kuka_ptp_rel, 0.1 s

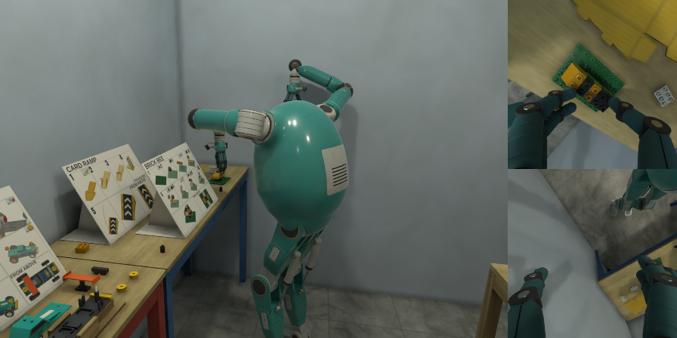R joints -53 108 98 107 -61 113 123, 294 -414 380, 0 1 -100, 0 100 1, 126, tips 0 -75 146, 12 74 147, -12 74 147. L joints 101 22 -86 70 -86 76 42, 505 -51 78, 1 -3 -100, 90 -44 2, 46, tips 0 32 145, 12 -31 146, -12 -31 147. Torso joints 467. Base. Camera -858 1268 568, 63 -74 -26, -76 -65 2

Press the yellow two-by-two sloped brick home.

L: PTP_REL {A1 -0.33, A2 0.92, A3 0.09, A4 1.67, A5 -0.71, A6 -0.66, A7 -7.56}
